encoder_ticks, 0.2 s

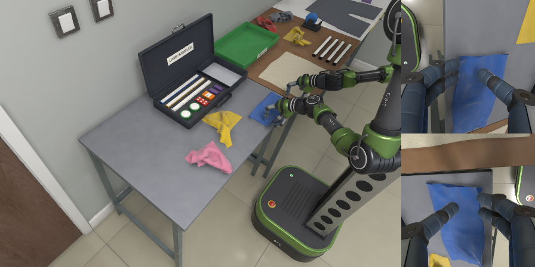R joints -39 -30 106 -62 -39 -103, 358 -117 854, 37 0 -93, -93 1 -37, 25, tips 0 -21 145, 12 20 146, -12 21 146. L joints -44 -29 105 -63 -44 -100, 356 100 854, 37 1 -93, 93 2 37, 24, tips 0 21 146, 12 -20 147, -12 -20 147. Torso joints 758. Base. Camera 115 1000 1761, 37 -52 -77, -77 -63 5
1610,1705,3253,1344,1608,877,25,0,-21,145,12,20,146,-12,21,146,1546,1724,3242,1331,1542,911,24,0,21,146,12,-20,147,-12,-20,147,758,0,0,2048

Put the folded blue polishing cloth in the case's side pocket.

1664,1722,3331,1540,1559,659,24,0,-21,145,12,20,146,-12,21,146,1632,1728,3327,1520,1540,680,25,0,22,146,12,-20,147,-12,-20,147,758,0,0,2048
